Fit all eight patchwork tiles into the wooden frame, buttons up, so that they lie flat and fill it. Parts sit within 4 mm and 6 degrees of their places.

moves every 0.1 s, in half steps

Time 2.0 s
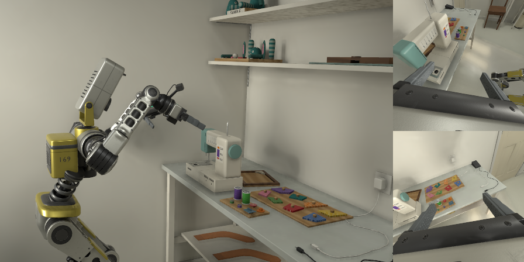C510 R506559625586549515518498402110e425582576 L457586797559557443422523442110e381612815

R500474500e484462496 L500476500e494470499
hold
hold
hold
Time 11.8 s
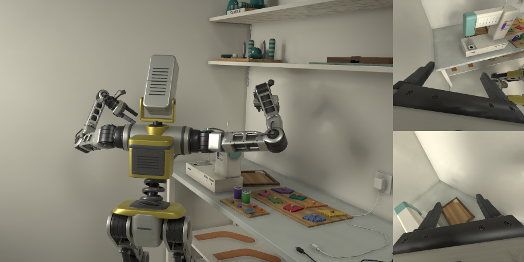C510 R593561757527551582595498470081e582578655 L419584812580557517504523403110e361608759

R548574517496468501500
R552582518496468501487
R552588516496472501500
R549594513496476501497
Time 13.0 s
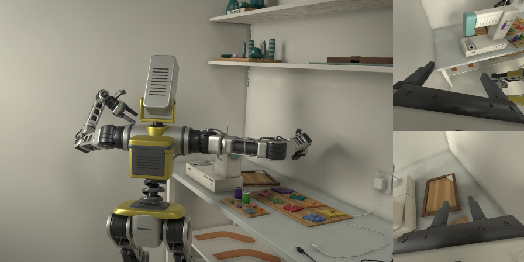C510 R620623758487556582599500516044e583589656 L419584812580557517504523403110e361608759

R499592449498492500500
R490586440498492500500
R480572439498492500500
R478556442498494500500
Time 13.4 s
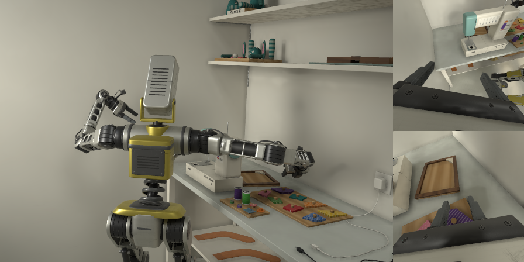C510 R618642746482557580597500522044e580592651 L419584812580557517504523403110e361608759

R480536455
R486520470500498500500
R492510485
hold
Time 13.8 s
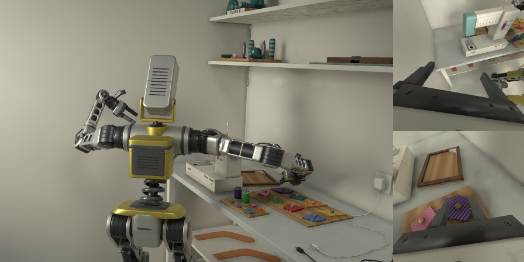C510 R615647738480557580597500524044e577593646 L419584812580557517504523403110e361608759

hold
hold
R495510507e500510502
R488520514
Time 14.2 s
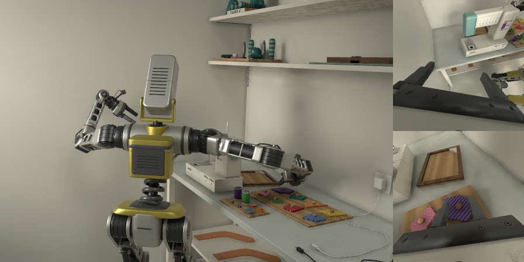C510 R614649739480557580597500524044e577594646 L419584812580557517504523403110e361608759

R490528515498500500500
R493532509
R495526503
R498514500
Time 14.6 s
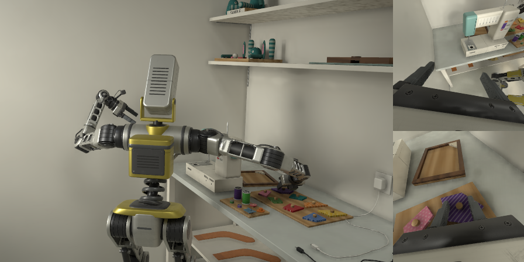C510 R612654741480558579597500524044e578596648 L419584812580557517504523403110e361608759

R500506500
hold
hold
R500500500500498500460
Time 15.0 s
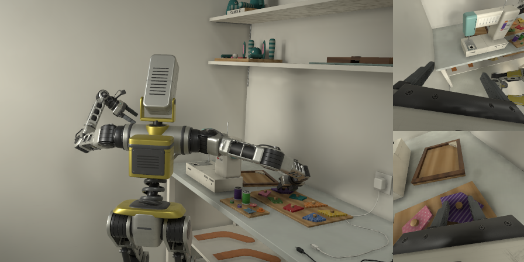C510 R612655741480558579597500524044e578596648 L419584812580557517504523403110e361608759

R500500500500498500460
R500500500500500500460
R500498500500500500485
hold
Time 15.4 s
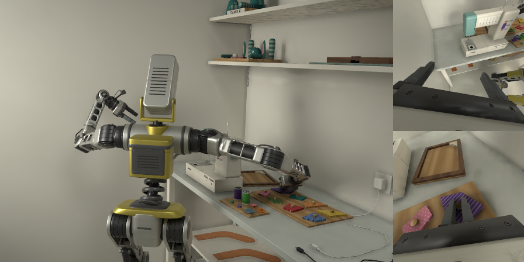C510 R612655741480558579597500525014e578596648 L419584812580557517504523403110e361608759

R500496500
R500490500
R500480500
R500474500
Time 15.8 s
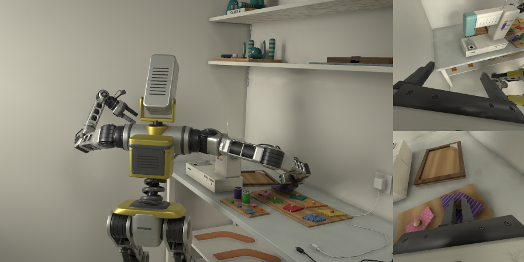C510 R612652741480558579597500525014e578595648 L419584812580557517504523403110e361608759

R500474500
R500478500
R500486500
hold
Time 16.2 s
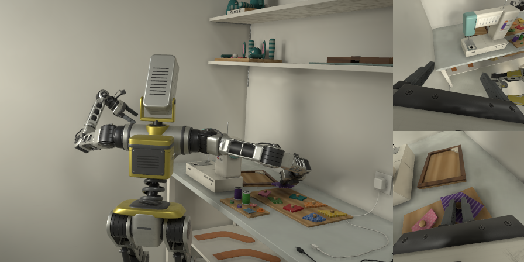C510 R612648741480558579597500525014e578593647 L419584812580557517504523403110e361608759

hold
hold
R493494509
R481486520500502500500
R470480538
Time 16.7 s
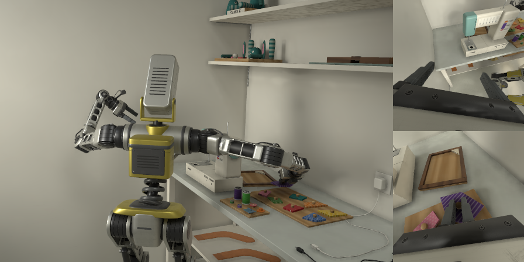C510 R610646743480558579597500524014e578592647 L419584812580557517504523403110e361608759

R464478555500504500500
R457480575
R455482589502504500500
R458486595502504500500
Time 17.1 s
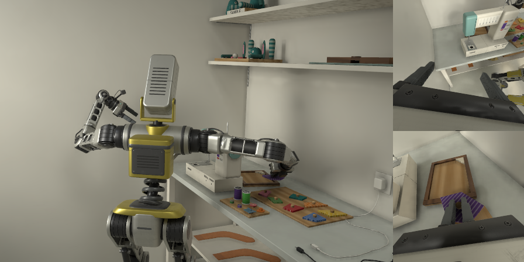C510 R602642759482558580598500522014e581589653 L419584812580557517504523403110e361608759

R462492598500504498500
R466496598500506498500
R468500598500506500500
R470504599500506500500
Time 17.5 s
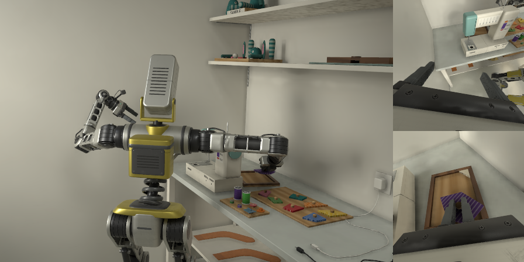C510 R594641781485558580598500518014e587587669 L419584812580557517504523403110e361608759

R471508601502506500500
R478512600502506500500
R480516598
R485522589500504500500
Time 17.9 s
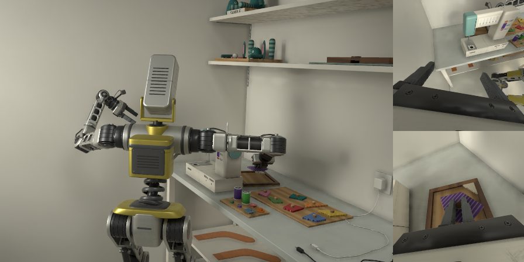C510 R588644803488557581599500515014e589591690 L419584812580557517504523403110e361608759

R493526574500506500500e493512580
R501524551
R504516531
R502512512500502500500
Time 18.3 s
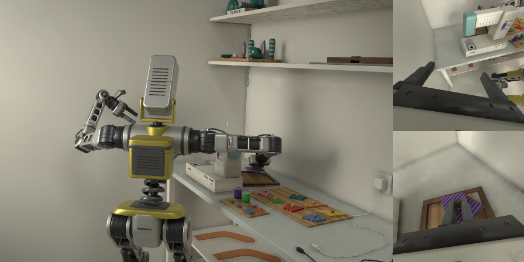C510 R587649815490557581599500513014e587594702 L419584812580557517504523403110e361608759

hold
hold
hold
hold
hold
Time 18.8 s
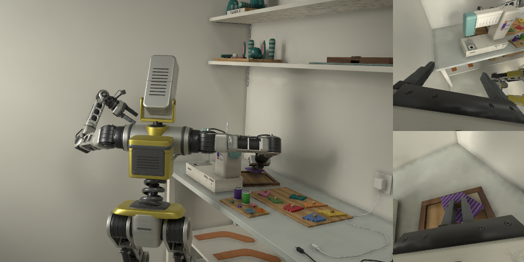C510 R587649816490557582599500512014e587594703 L419584812580557517504523403110e361608759

R502504498498500500500
R504510499
R502514498
R500514500
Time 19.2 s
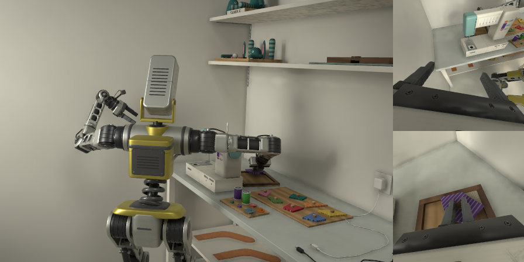C510 R588651815490558581599500512014e587594703 L419584812580557517504523403110e361608759

R500512500
R500512500
R500508502
R501506504
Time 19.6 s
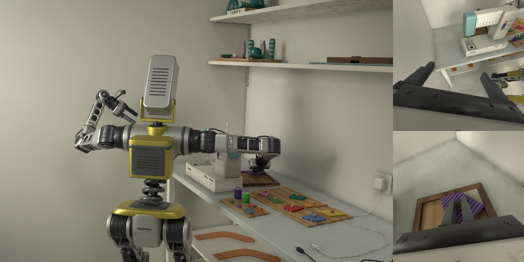C510 R588654816490558581599500512014e587596704 L419584812580557517504523403110e361608759

R502506502
R500506500
R500504500
R500504500
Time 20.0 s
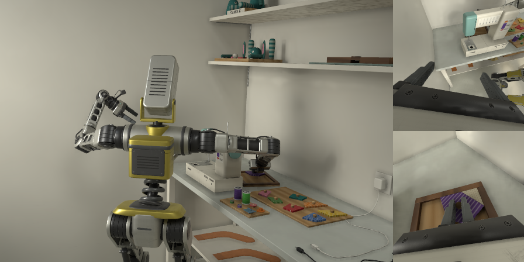C510 R588655816490558581599500512014e587596705 L419584812580557517504523403110e361608759

hold
hold
R500500500500500500516
hold
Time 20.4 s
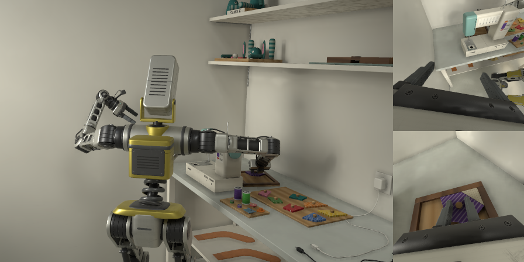C510 R588655816490558581599500512030e587596705 L419584812580557517504523403110e361608759

hold
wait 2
R500496500
R500490500
R501480496
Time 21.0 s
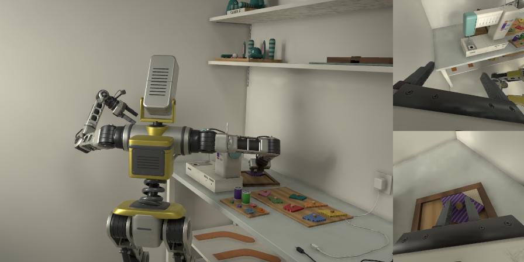C510 R588653816490558581599500512030e587596704 L419584812580557517504523403110e361608759

R505474493
R527478492498512500500
R550482489496524499500
R567482481496534501500
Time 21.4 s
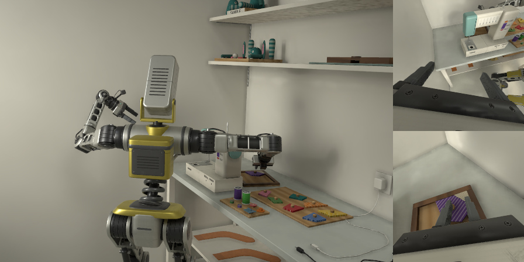C510 R596649813500559581600500500030e588592702 L419584812580557517504523403110e361608759

R579480471494542501504
R585480458494548501500
R587478446494552501503
R582478433493556503500
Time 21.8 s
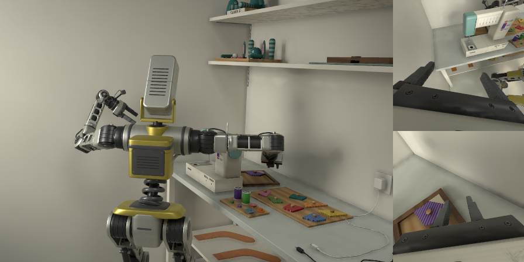C510 R614644803528563572593500464037e589590695 L419584812580557517504523403110e361608759

R572482423493556503503
R560486418495554503500
R551488414495554503500
R541492409495554505500
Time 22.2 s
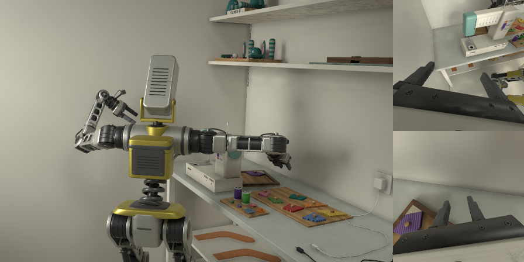C510 R626641784553567553571500429040e589589686 L419584812580557517504523403110e361608759

R533494408495554505503
R527496407495554507500
R521496408495556507500
R515498409495556507500
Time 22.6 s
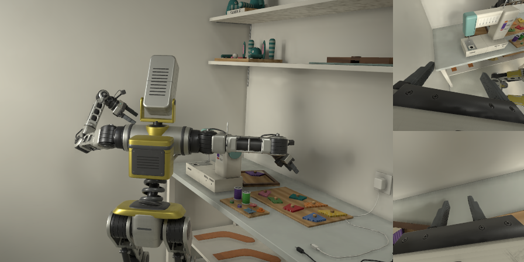C510 R632640764566571525536500407043e589589679 L419584812580557517504523403110e361608759

R509500408497554508500
R505502410499554506500
R503504411499554506500
R498504413499554508500
